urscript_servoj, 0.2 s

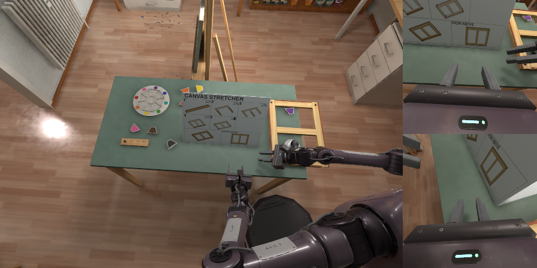R joints 28 17 -74 92 -13 -34 -140, 427 169 69, 40 65 -64, 85 -53 -1, 26. L joints 10 95 -75 123 26 -10 -113, 393 321 119, 74 -26 -62, -34 -94 0, 52. Torso joints 838. Base. Camera 194 545 1089, 39 -10 -92, -25 -97 0
servoj([0.4846, 0.2933, -1.2842, 1.6010, -0.2218, -0.6003, -2.4519]) # right
rq_move(195) # right
servoj([0.1716, 1.6660, -1.3145, 2.1408, 0.4513, -0.1708, -1.9752]) # left
rq_move(135) # left
set_torso([0.838])
set_base([0.000, 0.000, 0.0000])

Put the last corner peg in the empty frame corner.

servoj([0.4844, 0.2957, -1.2817, 1.6004, -0.2244, -0.5963, -2.4501]) # right
servoj([0.1737, 1.6628, -1.3114, 2.1418, 0.4444, -0.1758, -1.9759]) # left
set_base([-0.016, 0.040, 0.0052])
